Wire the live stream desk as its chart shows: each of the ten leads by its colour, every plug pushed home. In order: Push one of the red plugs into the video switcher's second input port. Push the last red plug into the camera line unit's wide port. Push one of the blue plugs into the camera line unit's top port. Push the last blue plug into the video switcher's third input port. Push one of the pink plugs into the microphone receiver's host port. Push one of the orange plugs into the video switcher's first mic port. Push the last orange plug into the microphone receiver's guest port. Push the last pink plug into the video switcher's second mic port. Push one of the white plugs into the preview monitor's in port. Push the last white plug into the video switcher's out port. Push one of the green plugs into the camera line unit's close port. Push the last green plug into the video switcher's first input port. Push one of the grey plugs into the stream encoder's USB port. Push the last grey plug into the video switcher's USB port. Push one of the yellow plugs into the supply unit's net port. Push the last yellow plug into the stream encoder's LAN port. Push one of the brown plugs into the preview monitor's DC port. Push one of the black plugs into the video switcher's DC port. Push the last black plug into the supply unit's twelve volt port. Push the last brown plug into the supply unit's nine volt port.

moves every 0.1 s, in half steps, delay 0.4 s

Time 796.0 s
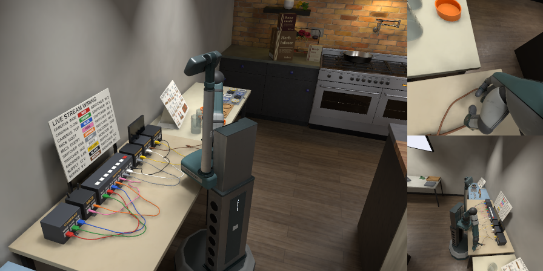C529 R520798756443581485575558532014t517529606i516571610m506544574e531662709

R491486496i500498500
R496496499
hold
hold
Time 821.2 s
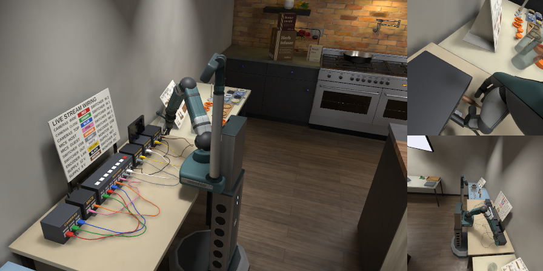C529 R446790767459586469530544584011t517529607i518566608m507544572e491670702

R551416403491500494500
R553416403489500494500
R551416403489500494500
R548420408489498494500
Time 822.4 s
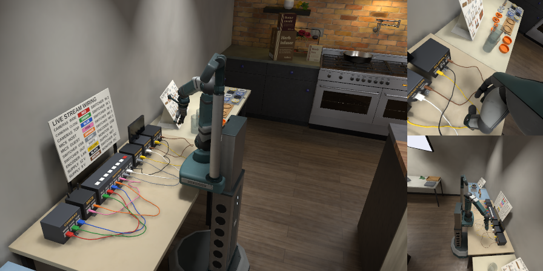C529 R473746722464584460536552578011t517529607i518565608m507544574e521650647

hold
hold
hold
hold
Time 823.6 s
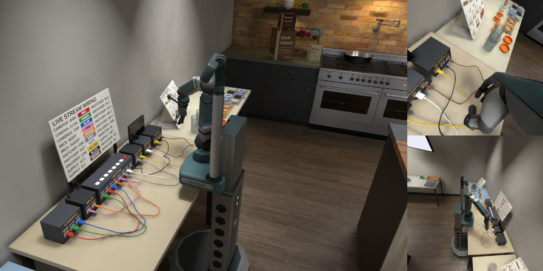C529 R472745722465584459535553577011t517529607i518565608m507544574e521650648

done
